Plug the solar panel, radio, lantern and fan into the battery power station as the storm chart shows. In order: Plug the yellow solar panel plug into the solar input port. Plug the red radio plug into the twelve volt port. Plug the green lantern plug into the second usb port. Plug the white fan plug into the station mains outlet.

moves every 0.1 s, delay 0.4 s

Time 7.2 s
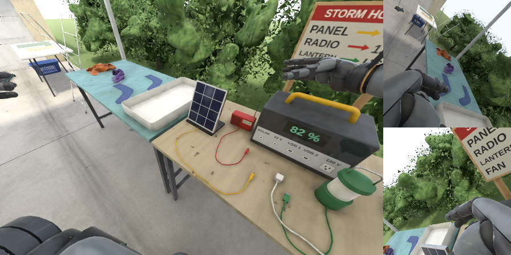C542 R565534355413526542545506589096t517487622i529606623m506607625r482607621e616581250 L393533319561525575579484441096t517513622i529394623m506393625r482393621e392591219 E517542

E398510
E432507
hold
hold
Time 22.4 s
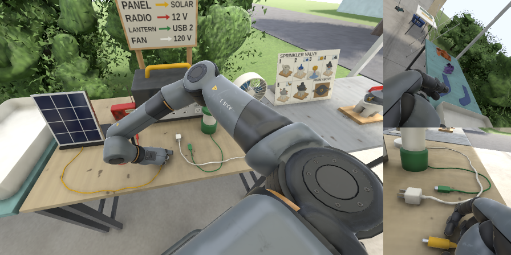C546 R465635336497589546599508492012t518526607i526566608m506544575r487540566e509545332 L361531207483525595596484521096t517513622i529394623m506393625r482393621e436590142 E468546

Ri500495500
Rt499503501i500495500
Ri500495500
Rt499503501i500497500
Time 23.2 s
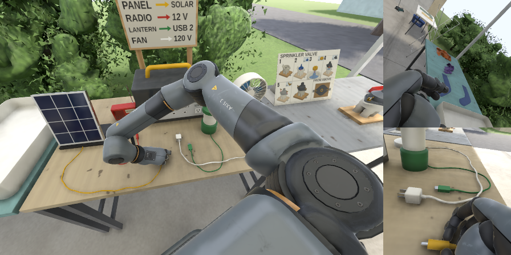C546 R465635336497589546599508491002t519531607i525556609m506544575r487540566e509545332 L361531207483525595596484521096t517513622i529394624m506393625r482393621e436590142 E468546

R501501500m500500497r500500497
R501494501t502517493m500500497r500500497
R499485503499500500500m500500497r500500497
R493479509499501504500t504515494i499487492m500500497r500500497
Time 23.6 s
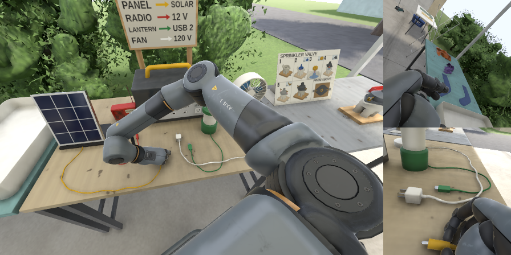C546 R465635336497589546599508491001t518531606i525553608m506544572r487540564e509545332 L361531207483525595596484521096t517513622i529394623m506393625r482393621e436590142 E468546

R488479516500503508500t503510496i499491495m500500497
R482483525500504509500t503507497i500494496m500500497r500501497
R477486532499504510500m500500497
R475489536499504510500t503508497i500492496
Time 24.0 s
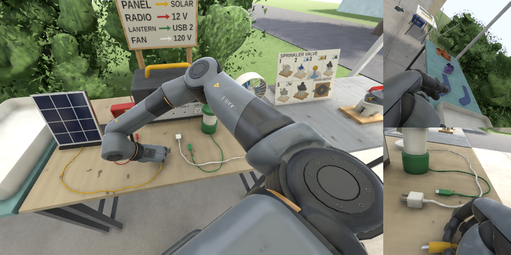C546 R464631336496589545599508491000t516532607i524553608m506544569r487540561e510543332 L362531207483525595596484521096t517513622i529394623m506393625r482393621e436590141 E468546

R477492537499504510500t503510496i499491495m500501498r500501499
R482496537500503510500t503512495i499489493
R487499535500503510500t503514494i499488492r500502499
R491502530500504510500t504515493i499486491
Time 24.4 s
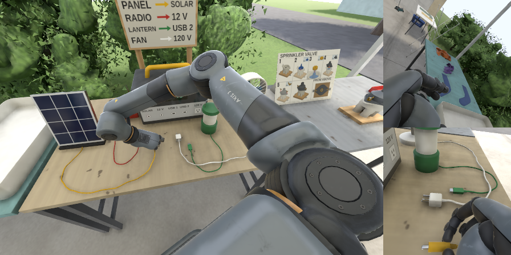C546 R455624348486588545596522485000t516532607i525554608m506544565r487541557e513540333 L361531207483525595596484521096t517513622i529394623m506393625r482393621e436590141 E468546

R494504523500503510500t504517492i499485490
R498503513500502506500
R500501505t504515493i499487491
Rt505513494i499488492
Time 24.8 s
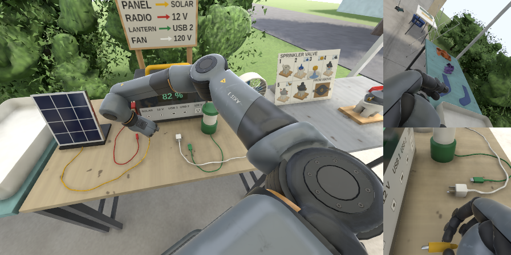C546 R448622364477586545591536479000t515533607i525553608m506545563r486543556e513542333 L361531207483525595596484521096t517513622i529394623m506393625r482393621e436590141 E468546

Rt504508497i499492495m500501499
Rt504506498i499493496
Rt504507497
R500500502
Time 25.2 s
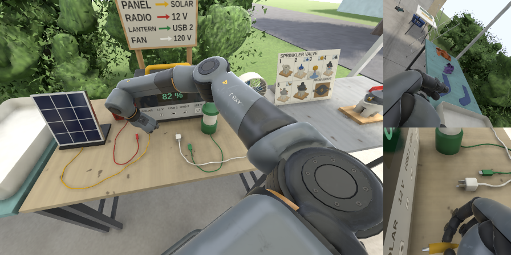C546 R446623369472585545588542477000t514533607i524553608m506545563r486543556e514544334 L361531207483525595596484521096t517513622i529394623m506393625r482393621e436590141 E468546

R499500506500502500500
R499499510500504500500
R499499511501504500500
R499499508501503500500
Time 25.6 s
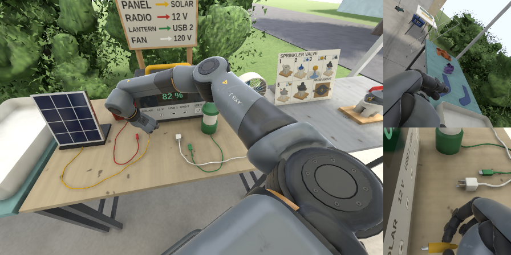C546 R446623369472585545588542477001t515532607i525553609m506546562r486543556e514544334 L361531207483525595596484521096t517513622i529394623m506393625r482393621e436590141 E468546

R500500504
hold
hold
hold
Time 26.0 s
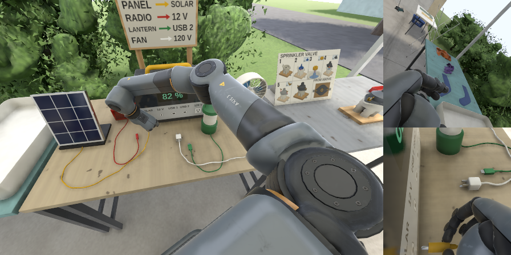C546 R446623373474584547587542473001t515532607i525553609m506546562r486543556e513545333 L362531207483525595596484521096t517513622i529394623m506393625r482393621e436590141 E468546

R500499503500497500500
R500499505499495500500
R500499505499496500500
R499500504
R499500504
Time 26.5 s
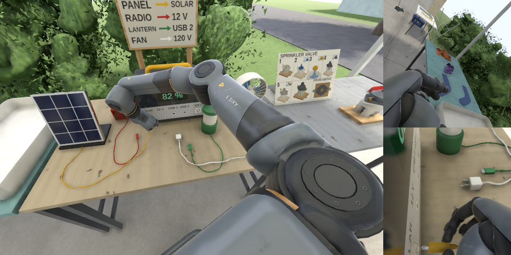C546 R446623374474584548587542472001t515532607i525553609m506546562r486543556e512545333 L361531207483525595596484521096t517513622i529394623m506393625r482393621e436590141 E468546

R499500503
R500500503t503509496i499492495m500499501
Rt503511495i499490493
Rt504513494i499489492
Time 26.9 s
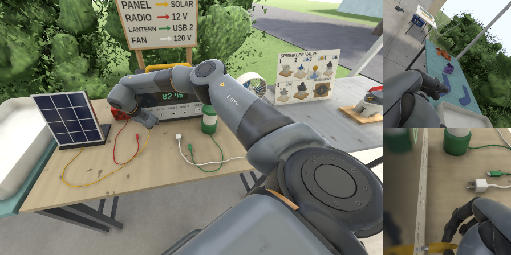C546 R446622375472585545588542476001t515532607i525553609m506546562r486543556e512545333 L361531207483525595596484521096t517513622i529394623m506393625r482393621e436590141 E468546

Rt505514493i499487491
Rt505517492i499485490
R499499502t505518492i499484490
R499498503
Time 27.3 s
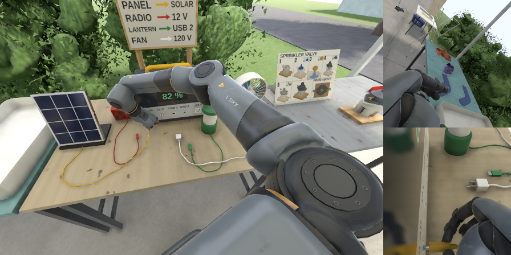C546 R445622376472585545588542477000t515532607i525553609m506545563r486543556e512545333 L361531207483525595596484521096t517513622i529394623m506393625r482393621e436590142 E468546

R499497504i499483489
R499497504
R498497505
R498497506
R498498507
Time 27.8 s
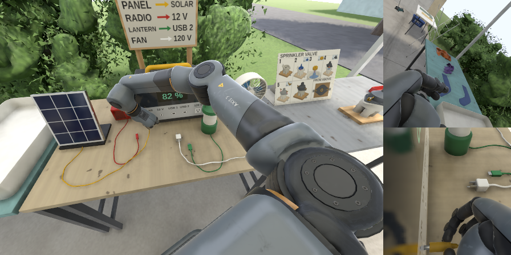C546 R445622376472585545588541476000t514534607i525554609m506545563r486543556e512545333 L361531207483525595596484521096t517513622i529394623m506393625r482393621e436590141 E468546

R497498507
R497498508
R498499508
R498500509
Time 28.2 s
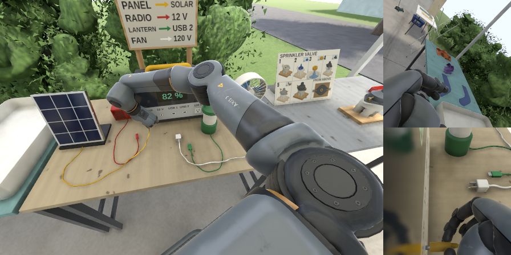C546 R445622377472585545588541476000t514534607i525554609m506545563r486543556e511545333 L361531207483525595596484521096t517513622i529394623m506393625r482393621e436590142 E468546

R497500510
hold
hold
hold
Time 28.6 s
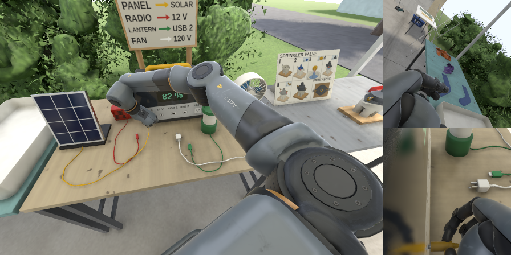C546 R445621378472585545588541476000t513535607i525554610m506545563r486543556e510546333 L361531207483525595596484521096t517513622i529394623m506393625r482393621e436590142 E468546

R499500504
R500500501
R501500499
R501500497
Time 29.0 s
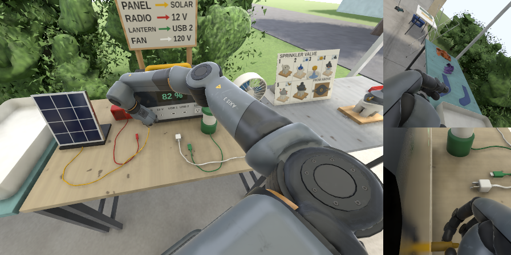C546 R444621379472585545588541476000t513535607i525554610m506545563r486543556e510546333 L361531207483525595596484521096t517513622i529394623m506393625r482393621e436590142 E468546

R501500497t506517491i498482487
Rt506516492i499483489
Rt506518491i498482487
hold
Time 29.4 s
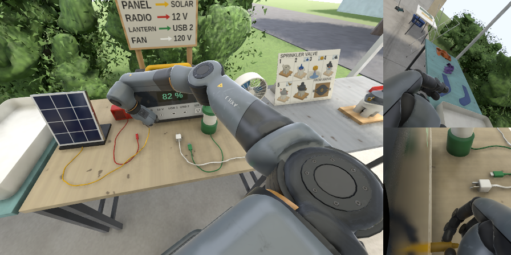C546 R445621378472585546588542476000t513534607i525554610m506545563r486543556e511545333 L361531207483525595596484521096t517513622i529394623m506393625r482393621e436590141 E468546

hold
Rt505513493i499488491m500500503r500499502
Rt504502499i500501497m500500506r500499505
Rt504495500i501510499m500499510r500497508
Rt504494500i501511499r500499506
Rt503494500i501510500m500500505r500499505
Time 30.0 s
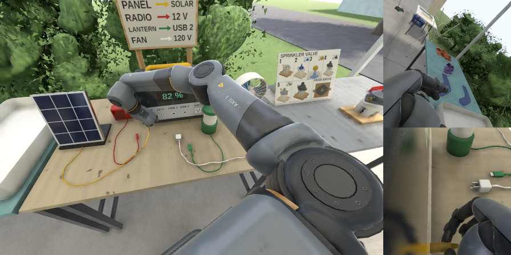C546 R445621378472585545588542476000t513534607i524553610m506545563r486543556e512545333 L361531207483525595596484521096t517513622i529394623m506393625r482393621e436590141 E468546

Rt501497500i501504500m500500502r500500504
Rt500499500i500500501
Rt499501500m500500501
hold
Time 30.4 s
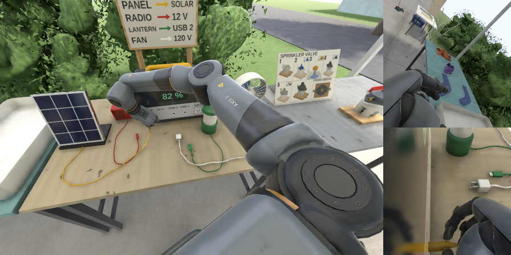C546 R445621377472585545588542477005t517530607i525561608m506544573r487541563e512545333 L361531207483525595596484521096t517513622i529394623m506393625r482393621e436590141 E468546

hold
R502495488t500497500i500503499
R501490475
R492488467500498496500i500502500
R483490464500496492500
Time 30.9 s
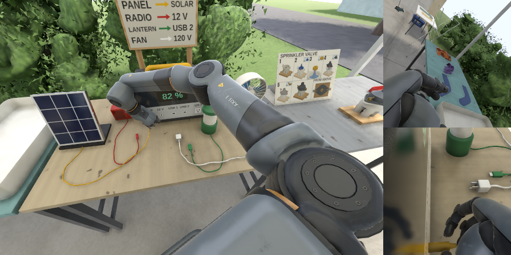C546 R445621377472585545588542477009t517528607i526564609m506544575r487541567e512545333 L361531207483525595596484521096t517513622i529394623m506393625r482393621e436590141 E468546

R477496467501495490500
R477502472501495490500
R482506478501495490500
R487508484501494491500
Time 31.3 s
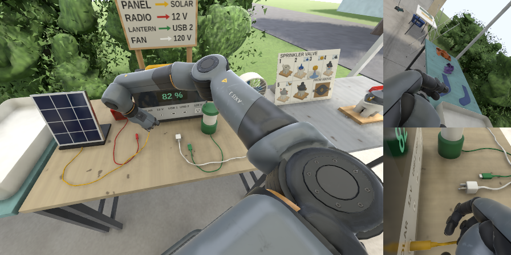C546 R444618368473585545589540478013t517526607i526567608m506544575r487541567e512542333 L361531207483525595596484521096t517513622i529394623m506393625r482393621e436590141 E468546

R489510486501494491500
R489511486501495491500
R490510487501495491500
R492508490502495491500
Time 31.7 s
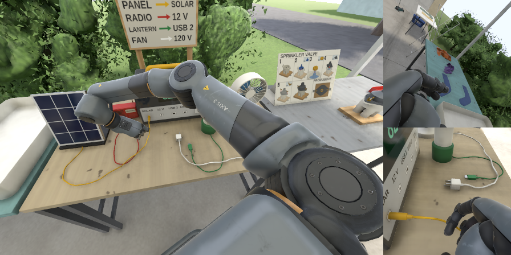C546 R436618356483588545595526485013t517525607i526567609m506544575r487541567e499544326 L362531207483525595596484521096t517513622i529394623m506393625r482393621e437590141 E468546

R496504495501497494500
hold
hold
hold
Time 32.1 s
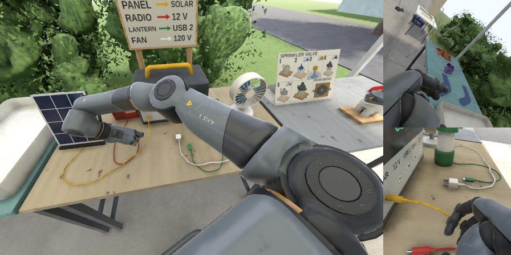C546 R431623350492589545599513493013t517525607i526567609m506544575r487541567e489549317 L362531207483525595596484521096t517513622i529394623m506393625r482393621e437590141 E468546

R502507508500495500500
R504513516500491500500
R506516519500490500500
R506516518500490500500
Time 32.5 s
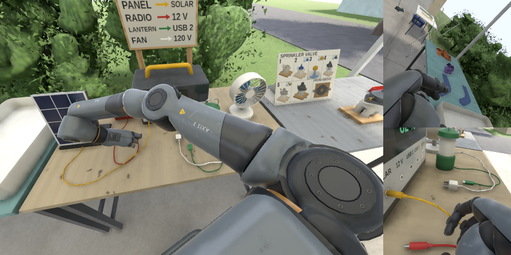C546 R430624349495589545600507496013t517525607i526567609m506544575r487541567e486551314 L361531207483525595596484521096t517513622i529394623m506393625r482393621e436590141 E468546

R503514512500493500500
R501511506
R500512503
R500512503
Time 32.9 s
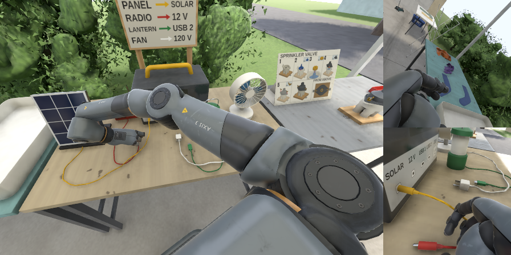C546 R432628354491589545600507507013t517525607i526567609m506544575r487541567e488552316 L361531207483525595596484521096t517513622i529394623m506393625r482393621e436590141 E468546

R500507501
hold
hold
Rt499500501i500501500r500499499
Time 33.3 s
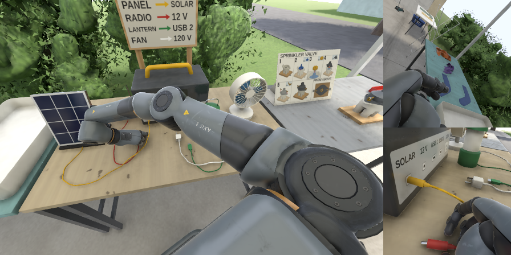C546 R432634358488589544599507513013t517525607i526567609m506544575r487541567e489555317 L361531207483525595596484521096t517513622i529394623m506393625r482393621e436590141 E468546

Rt500502501i500498500
Rt500504501i500495500
R500504500500500500500
Rt499504501i500496500
